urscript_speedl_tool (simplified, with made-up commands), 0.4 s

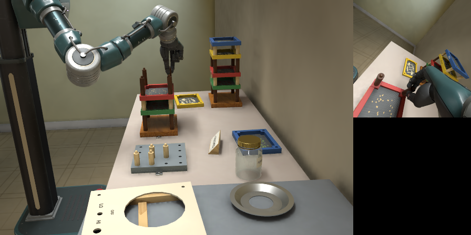R -42 267 1297, 0 100 0, 17 0 99, 6, tips 16 37 123, 23 57 125, 5 59 125, -10 40 62, -21 40 56. Base. Camera 469, -1 33 94, 100 4 0

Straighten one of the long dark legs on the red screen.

speedl(in_tool([-0.003, -0.001, 0.019, 0.00, 0.00, 0.00]), a=5)
rq_move(255)
set_thumb([-0.003, -0.003, 0.002])
set_index([0.001, 0.001, 0.001])
set_middle([0.002, 0.001, 0.002])
set_ring([-0.002, 0.002, -0.009])
set_little([-0.002, 0.003, -0.011])
set_base([0.000, 0.000, 0.000])
